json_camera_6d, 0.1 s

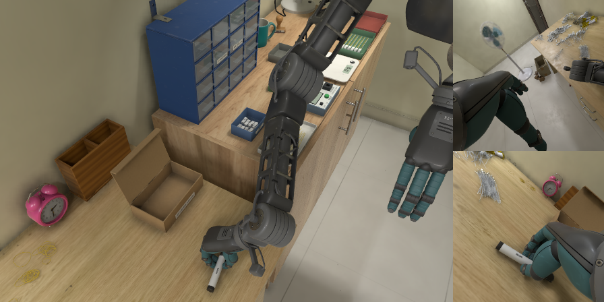R -17 265 858, 0 70 72, -94 -24 23, 12, tips 15 33 124, 23 59 125, 6 60 125, -10 40 61. L 297 52 602, 1 69 72, 51 -62 60, 96, tips 15 12 123, 21 -106 124, 4 -106 125, -13 -107 122. Base. Camera 786, -1 -70 -72
{"right": {"position": [-0.017, 0.265, 0.858], "rotation": [-0.331, 0.679, -0.655, -0.943, -0.235, 0.233], "gripper": 0.012, "thumb": [0.015, 0.033, 0.124], "index": [0.023, 0.059, 0.125], "middle": [0.006, 0.060, 0.125], "ring": [-0.010, 0.040, 0.061]}, "left": {"position": [0.297, 0.052, 0.602], "rotation": [-0.863, -0.359, 0.356, 0.506, -0.623, 0.596], "gripper": 0.096, "thumb": [0.015, 0.012, 0.123], "index": [0.021, -0.106, 0.124], "middle": [0.004, -0.106, 0.125], "ring": [-0.013, -0.107, 0.122]}, "base": [0.000, 0.000, 0.000]}

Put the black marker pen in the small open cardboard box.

{"right": {"position": [-0.017, 0.263, 0.855], "rotation": [-0.331, 0.679, -0.655, -0.943, -0.235, 0.233], "gripper": 0.000, "thumb": [0.016, 0.044, 0.121], "index": [0.022, 0.053, 0.123], "middle": [0.005, 0.054, 0.123], "ring": [-0.010, 0.040, 0.058]}, "left": {"position": [0.297, 0.052, 0.602], "rotation": [-0.863, -0.360, 0.356, 0.506, -0.624, 0.596], "gripper": 0.096, "thumb": [0.015, 0.012, 0.123], "index": [0.021, -0.106, 0.124], "middle": [0.004, -0.106, 0.125], "ring": [-0.013, -0.107, 0.122]}, "base": [0.000, 0.000, 0.000]}
